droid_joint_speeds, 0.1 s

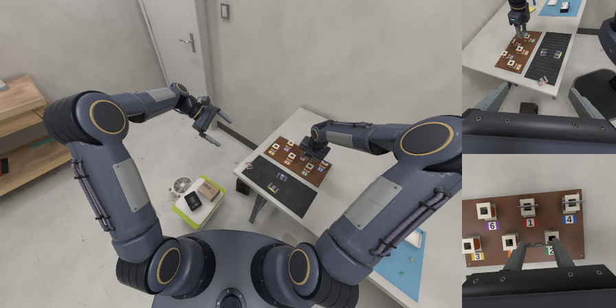R joints 12 31 3 96 -44 43 57, 525 -340 86, 21 -16 -96, -62 -78 0, 47. L joints -7 34 -6 80 32 73 54, 518 69 232, -8 -74 -67, -91 33 -25, 110. Torso joints 482. Camera 48 5 689, 61 4 -79, 7 -100 0

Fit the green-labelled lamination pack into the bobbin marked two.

[0.31, 0.03, 0.22, 0.10, -0.23, -0.10, 0.10, 0.66, 0.00, 0.01, 0.00, 0.00, 0.00, 0.00, -0.01, 0.00, 0.003]
